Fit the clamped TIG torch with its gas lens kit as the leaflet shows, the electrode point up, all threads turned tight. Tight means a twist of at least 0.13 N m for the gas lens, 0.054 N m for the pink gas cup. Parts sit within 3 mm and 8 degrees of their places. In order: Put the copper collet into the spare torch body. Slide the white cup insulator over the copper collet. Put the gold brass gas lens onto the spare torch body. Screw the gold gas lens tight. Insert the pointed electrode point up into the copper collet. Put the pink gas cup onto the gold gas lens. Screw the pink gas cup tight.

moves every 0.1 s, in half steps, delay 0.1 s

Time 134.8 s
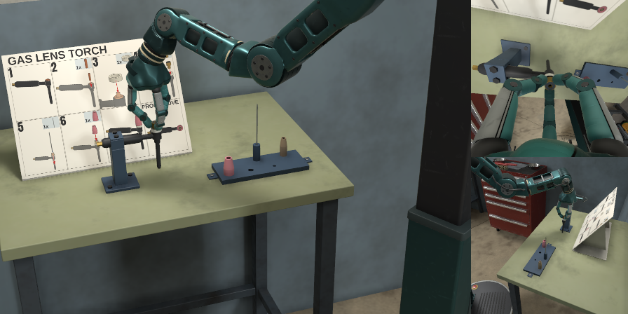C527 R453686660507600500600493495013t500487652i513508652m486508652e520635621

R502498499500490500500t500499499i501501499m499501499
R502500499502474499500t500498499i501501499m499501499
R502500499502454499500t500498499i501501499m498501499
R502500499499432498500t500491500i507504500m493504500
R500500500499412498500t500490500m494503500
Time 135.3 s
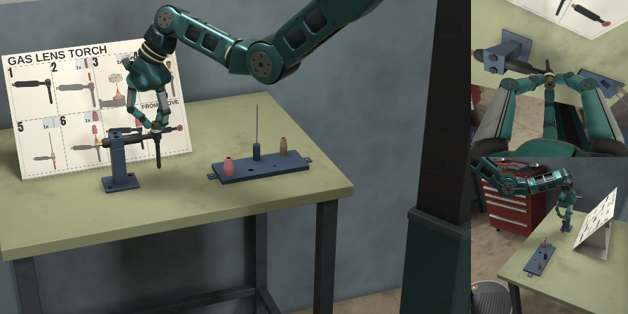C527 R454686660507600502597493521020t500483652i516509652m484509652e520634622

R500500500500400500500t500493501i505503501
R500498500498398501500t500498500
R500498500501396502500
R500498500503396503500t500501500
R502500499506398506500
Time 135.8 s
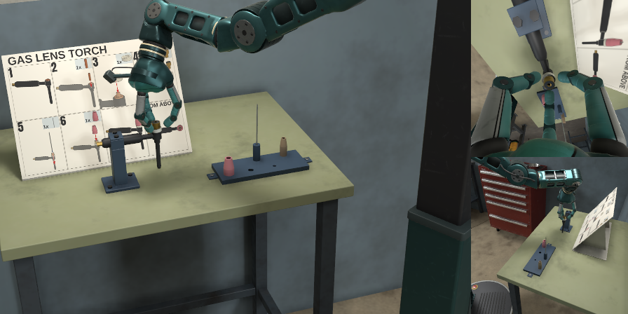C527 R454686660502600508539492592034t500475652i522513653m478512652e512621630

R502498499512398509500
R503500497513398508500
R501500497515398505500
R502500499515398501500
R500500500516396497500
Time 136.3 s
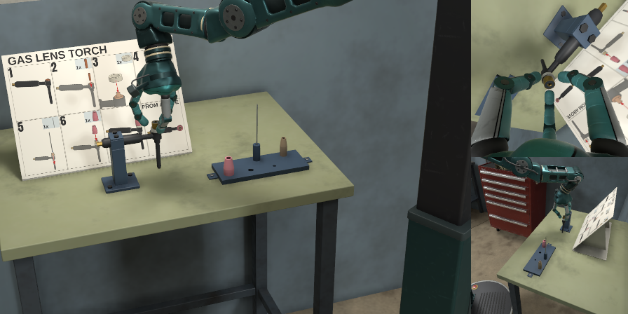C527 R454686660485598513448481583033t500475652i522513653m478513652e507613630

R499500498513398495500
R499500498512398492500
R500500500510398486500
R498498501505398483500
R497498503502398482500
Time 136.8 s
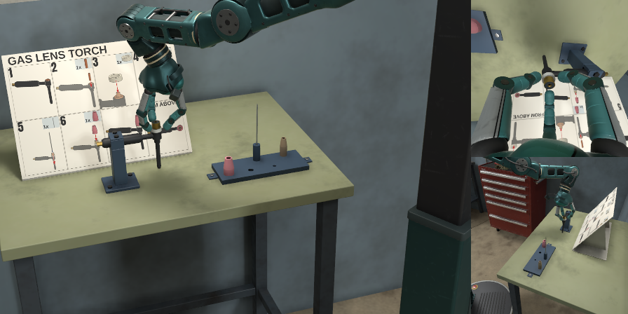C527 R454686660483598506402483501033t500475652i522513653m478513652e503613625

R498500501498396484500
R498500501497406486500
R500500500499422490500
R500500500501440496500
R500502500499456498500
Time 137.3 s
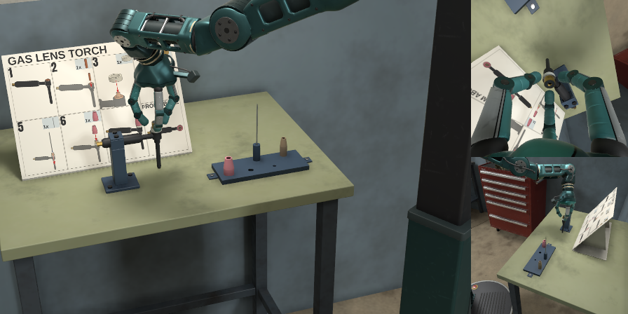C527 R454686660495600495433493426033t500475652i522513653m478513652e502615620

R500494500500472500500
R500480500500486500500
R504466501500492500500
R515454499500492500500
R537450502502490499500
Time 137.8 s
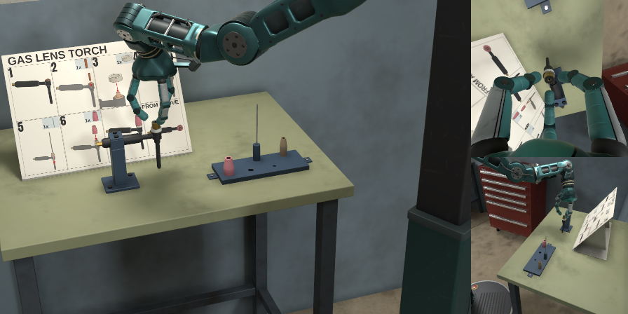C527 R454680660497600494450493414033t500475652i522513653m478513652e506622618

R563454503502486499500
R584460504502482499500
R595462504502480499500
R597470510501478497500
R597484516501474497500
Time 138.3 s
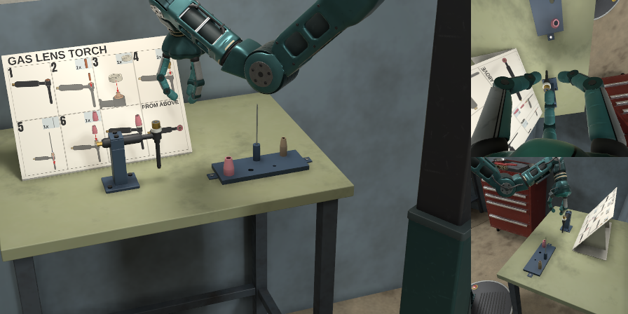C527 R474668661497600496464496407033t500475652i522513653m478513652e519637616

R598500525501472497500
R596514532504472499500
R589522536504472499500
R583528536504472499500
R567528533504476499500
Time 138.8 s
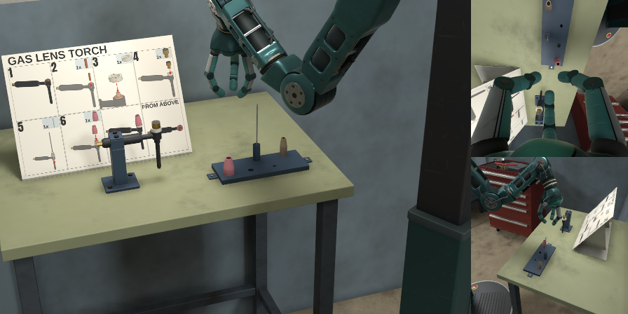C527 R500670669499600498489498401033t500475652i522513653m478513652e537648614

R549524525502482499500
R532518518502488499500
R521514512502492499500
R513508508502494499500
R508506506
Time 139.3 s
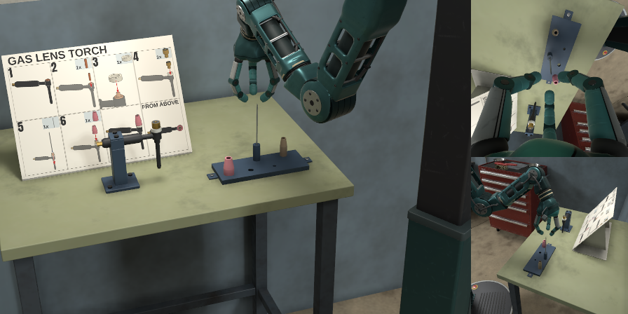C527 R511676674500600500503500400033t500475652i522513653m478513652e547652613

hold
hold
R500500500
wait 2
R502510499t500505500i495497500m504498500
R503522497m508495500
R503530497t500505500i495497500m504498500
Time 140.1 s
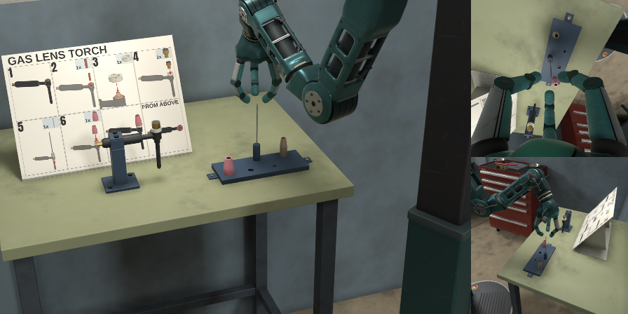C527 R512677675500600500504500400032t500476653i521512653m479512652e548652612

R502532499t500505500i495497500m504498500
R500528500t500503499i496498498m503499499
R500518500t500510496i487493493m513493494
R500510500t500501500i499499500m501500500
R500508500t500506498i492496497m507496497
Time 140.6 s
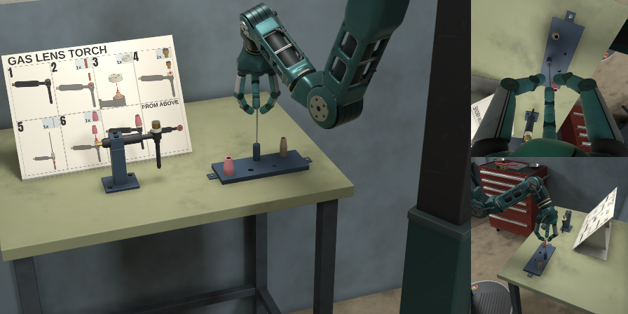C527 R512684675500600500504500400013t500484651i512507651m487507651e550654610

Rt500497502i505503503m496503503
hold
Ri505503503
hold
hold
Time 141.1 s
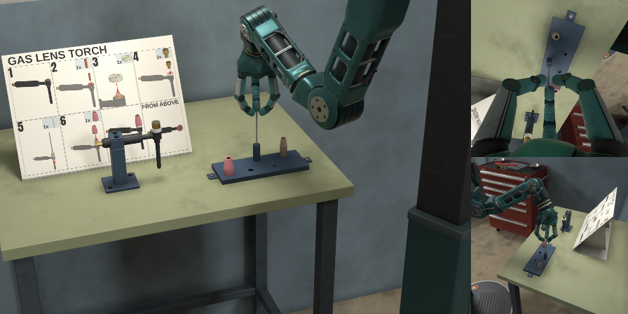C527 R512686675500600500504500400013t500485652i513507652m487507652e550654609

hold
R499500503t500503500i496498500m503498500
R496500506t500504500i495497499
Rt500505500i495497499m504498500
Rt500504500i495497500m504498500
Rt500504500m504498500
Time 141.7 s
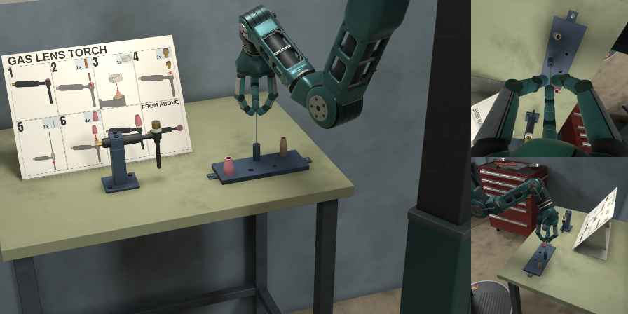C527 R512686676500600500504500400007t500488652i510506652m489506652e550654610

Rt500504500i496498500m504498500
Rt500505500i496498500m504497500
R500498500t500502499i496498498m504498498
R500488500t500506495i490494493m510494493
R498474501t500511492i484491488m515491488
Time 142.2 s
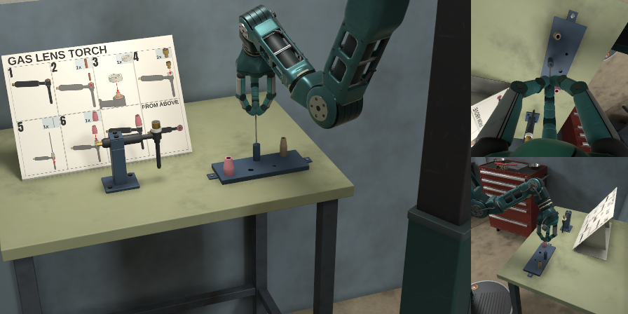C527 R512685675500600500504500400000t500492653i507504654m492504654e550654610

R498452501t500512493i484491489m516491489
R498434501
R488420496
R472416493m515491490
R451422488
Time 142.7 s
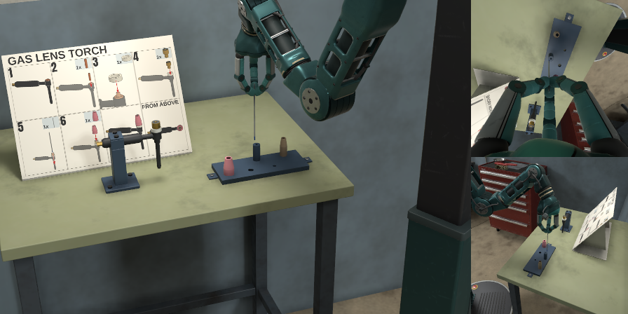C527 R510671675500600501504501400000t500493651i505503652m493504652e545651615

R434432483
R422442479
R415452477
R410464475
R407474476
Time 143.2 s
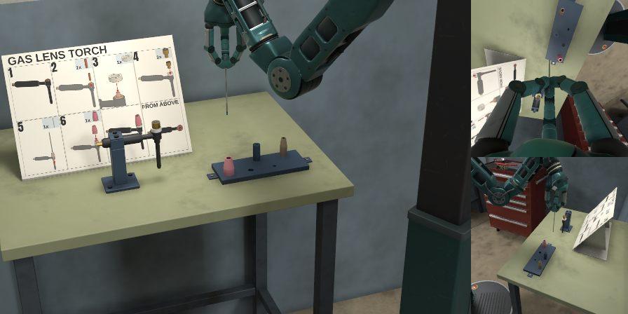C527 R492653670500600501504500400000t500493651i505503652m493504652e529641621

R406482474
R406486474
R410492475
R418494478
R436496482
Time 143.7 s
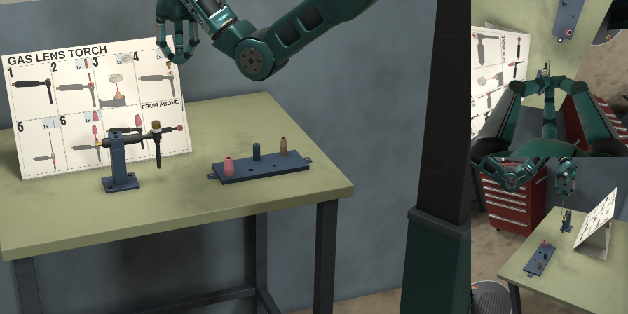C527 R467648663501600500504500400000t500493651i505503652m493504652e513630619

R455498486
R469500492
R482500496
R488500496
R492500496
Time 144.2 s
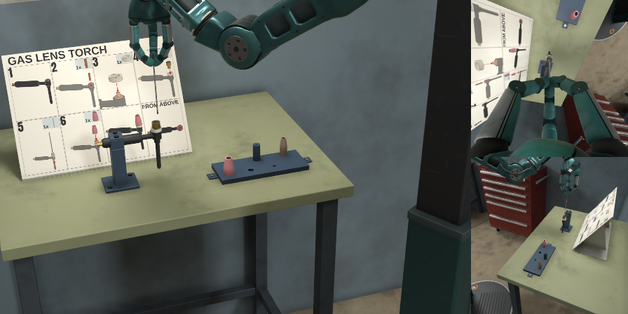C527 R455648660500600500504500400000t500493651i505503652m493504652e506624617

R496500499
hold
hold
hold
hold
R502512499
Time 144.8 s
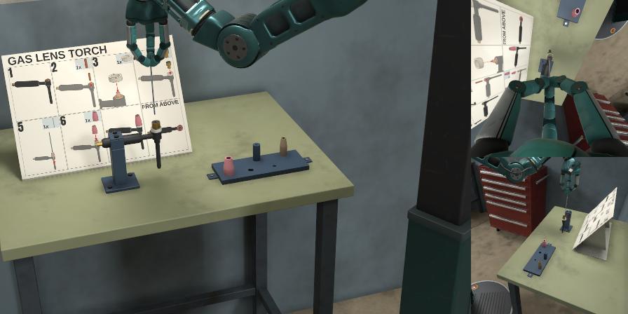C527 R453648660500600500504500400000t500493651i505503652m493504652e506623617

R504522499
R504524499
R502522499
R500522500
R500524500
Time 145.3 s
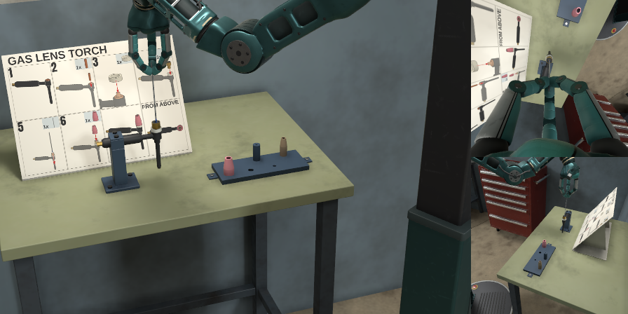C527 R454654660500600500504500400000t500493651i505503652m493504652e507626616

R500534500i486491491m514490490
R500544500m514490490
R500552500i486491490m514490490
R500554500m514490490
R500554500m514490490
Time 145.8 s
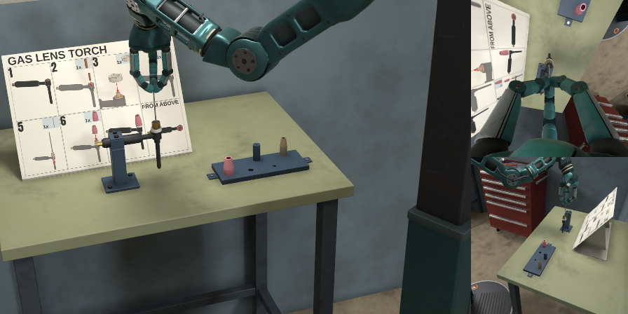C527 R454665660500600500504500400000t500493651i506503652m493504652e510629615

R500554500i486491490m514490490
R500550500i486491490m514490490
R500544500i486491490m514490490
R500534500i486491490m514490490
R500520500i486491490m514490490
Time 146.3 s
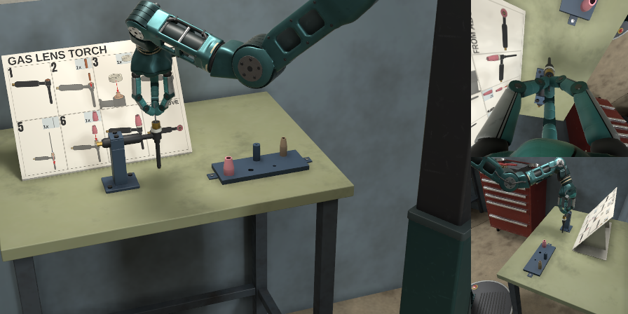C527 R454679660500600500504500400000t500493651i505503652m493504652e513632613

R500512500i486491490m514490490
R502508499i486491490m514490490
Ri486491490m514490490
Rm514490490
Rm514490490
Rm514490490
Rt500509496i489493493m511492493
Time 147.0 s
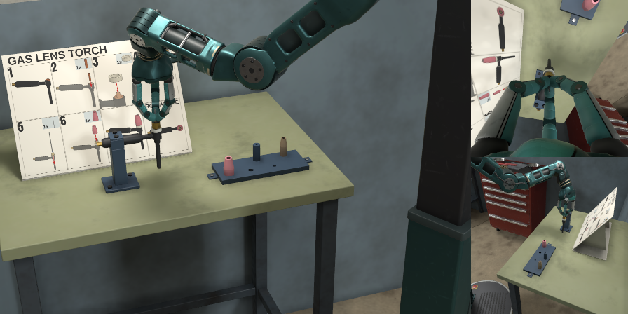C527 R454681660500600500504500400000t500493651i505503652m493504652e513633613

Rt500503499i496498498m504497498
Rt500499500i501500500m499500500
Ri501501500m499501500
Rt500498499i501501499m499501499
Rt500498499i502501499m498501499
Rt500494500i506504500m495503500
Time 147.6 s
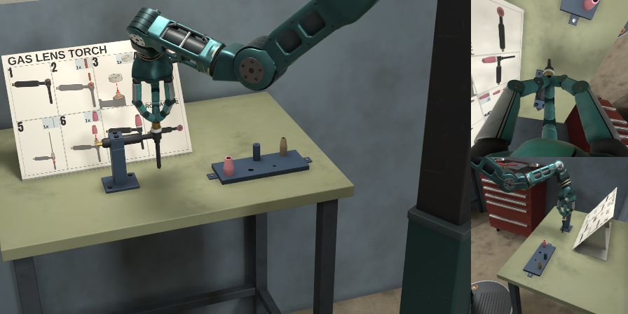C527 R454681660500600500504500400002t500490652i508504652m491505652e513633613

Rt500488500i511506500m490506500
Rt500484501i515508501m486508501
Rt500487501i512507501
hold
hold
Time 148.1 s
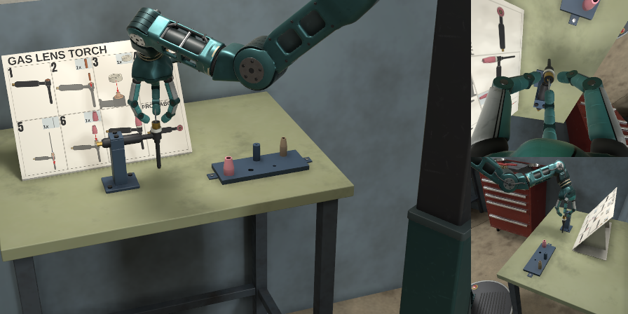C527 R454681660500600500504500400035t500473652i522513653m478513652e513633613

Rm498501500
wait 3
R500498500
R500486500500498500500
R500472500
R500460500500496500500
